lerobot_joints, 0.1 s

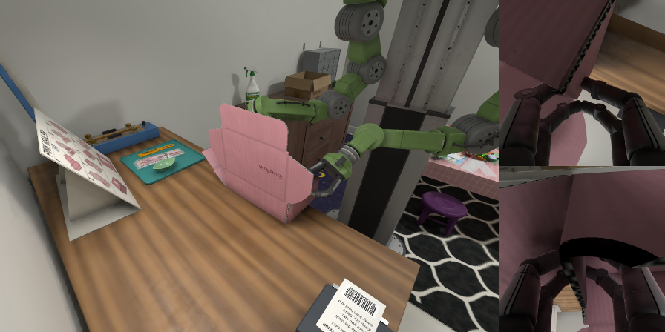R joints 27 -29 60 70 40 -94 -88, 506 -349 801, 42 1 -91, 1 100 2, 0, tips 19 -4 141, 18 9 141, -18 7 144, -18 -7 144. L joints -48 -39 57 77 -24 -54 0, 488 -78 857, 81 -25 -52, 1 90 -43, 3, tips 18 4 142, 18 -15 145, -18 -5 142, -18 4 142. Torso joints 696. Base. Camera 989 162 1287, -60 -59 -54, -69 72 -1
{"right_j1.pos": 27.1, "right_j2.pos": -28.8, "right_j3.pos": 59.8, "right_j4.pos": 69.8, "right_j5.pos": 40.4, "right_j6.pos": -93.7, "right_j7.pos": -88.2, "right_grip.pos": 0, "right_thumb_x.pos": 18.6, "right_thumb_y.pos": -4.2, "right_thumb_z.pos": 140.6, "right_index_x.pos": 18.4, "right_index_y.pos": 8.8, "right_index_z.pos": 141.3, "right_middle_x.pos": -18.4, "right_middle_y.pos": 7.1, "right_middle_z.pos": 143.8, "right_ring_x.pos": -18.4, "right_ring_y.pos": -6.9, "right_ring_z.pos": 144.3, "left_j1.pos": -48.5, "left_j2.pos": -39.1, "left_j3.pos": 56.6, "left_j4.pos": 77.0, "left_j5.pos": -24.1, "left_j6.pos": -53.9, "left_j7.pos": -0.1, "left_grip.pos": 3, "left_thumb_x.pos": 17.8, "left_thumb_y.pos": 4.2, "left_thumb_z.pos": 141.9, "left_index_x.pos": 18.4, "left_index_y.pos": -15.2, "left_index_z.pos": 144.5, "left_middle_x.pos": -18.4, "left_middle_y.pos": -4.9, "left_middle_z.pos": 141.9, "left_ring_x.pos": -18.4, "left_ring_y.pos": 4.4, "left_ring_z.pos": 141.8, "t1.pos": 696.1, "forward.pos": 0.0, "left.pos": 0.0, "turn_left.pos": 0.0}

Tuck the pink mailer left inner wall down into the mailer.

{"right_j1.pos": 27.4, "right_j2.pos": -28.9, "right_j3.pos": 57.6, "right_j4.pos": 69.5, "right_j5.pos": 39.8, "right_j6.pos": -90.5, "right_j7.pos": -90.4, "right_grip.pos": 0, "right_thumb_x.pos": 18.6, "right_thumb_y.pos": -2.2, "right_thumb_z.pos": 140.6, "right_index_x.pos": 18.4, "right_index_y.pos": 1.3, "right_index_z.pos": 140.3, "right_middle_x.pos": -18.4, "right_middle_y.pos": 0.1, "right_middle_z.pos": 140.8, "right_ring_x.pos": -18.4, "right_ring_y.pos": 0.6, "right_ring_z.pos": 141.3, "left_j1.pos": -49.5, "left_j2.pos": -38.1, "left_j3.pos": 57.9, "left_j4.pos": 75.9, "left_j5.pos": -23.7, "left_j6.pos": -58.1, "left_j7.pos": -1.3, "left_grip.pos": 0, "left_thumb_x.pos": 19.0, "left_thumb_y.pos": -16.1, "left_thumb_z.pos": 129.4, "left_index_x.pos": 16.4, "left_index_y.pos": 23.8, "left_index_z.pos": 118.0, "left_middle_x.pos": -18.4, "left_middle_y.pos": 28.2, "left_middle_z.pos": 118.3, "left_ring_x.pos": -18.4, "left_ring_y.pos": -28.5, "left_ring_z.pos": 118.2, "t1.pos": 694.8, "forward.pos": -0.1, "left.pos": 0.1, "turn_left.pos": 0.0}
